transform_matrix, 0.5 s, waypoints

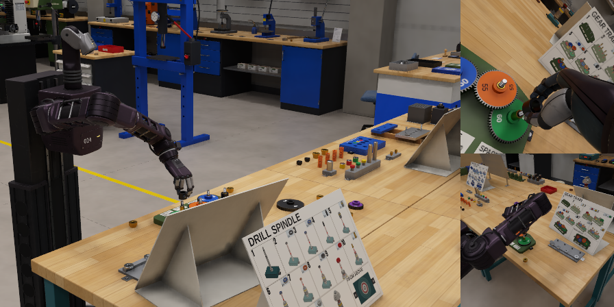R 511 -39 972, 0 0 -100, 96 -28 0, 22, tips 12 21 104, 20 55 105, 5 56 105, -8 36 47, -18 35 43. Base. Camera 1416 -1662 1671, -40 87 -29, 91 42 2
matrix: 0.280 0.960 -0.001 0.511 0.960 -0.280 -0.002 -0.039 -0.002 0.000 -1.000 0.972; gripper: 0.022; thumb: 0.012 0.021 0.104; index: 0.020 0.055 0.105; middle: 0.005 0.056 0.105; ring: -0.008 0.036 0.047; little: -0.018 0.035 0.043
base: 0.000 0.000 0.000

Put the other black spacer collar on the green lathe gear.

matrix: 0.281 0.960 -0.001 0.508 0.960 -0.281 -0.002 -0.039 -0.002 -0.001 -1.000 0.965; gripper: 0.007; thumb: 0.014 0.034 0.101; index: 0.019 0.050 0.104; middle: 0.005 0.049 0.103; ring: -0.009 0.035 0.047
